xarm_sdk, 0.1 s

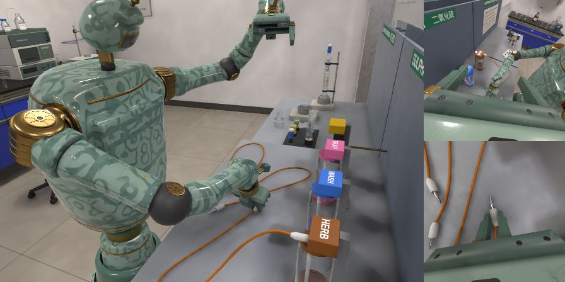R 438 175 17, 9 44 -89, 97 -23 -1, 15. L 441 295 539, 21 -87 -45, -97 -23 -1, 110. Base. Camera 649 -618 643, -38 83 -42, 92 40 -5
right.set_servo_cartesian([437.7, 174.7, 16.8, -179.1, -26.7, 76.1])
right.set_gripper_position(116)
left.set_servo_cartesian([440.5, 294.6, 538.6, -179.0, -63.1, -77.7])
left.set_gripper_position(850)
base.move(0.0, 0.0, 0.0)

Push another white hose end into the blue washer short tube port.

right.set_servo_cartesian([438.0, 173.5, 38.3, -179.1, -26.6, 74.1])
right.set_gripper_position(0)
left.set_servo_cartesian([440.6, 294.5, 538.6, -179.0, -63.1, -77.8])
base.move(-0.2, 0.0, 0.0)
